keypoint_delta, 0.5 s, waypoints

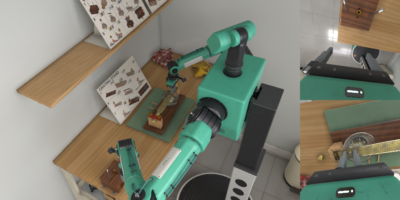R 86 1372 1503, 0 100 0, -46 0 -89, 20. L -170 1282 805, 1 100 0, 51 0 86, 110. Base. Camera 1483, -4 69 72, 100 6 0

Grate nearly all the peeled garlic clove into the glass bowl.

R496500503497501494501500502 L501500500499500500498500500 B500501500
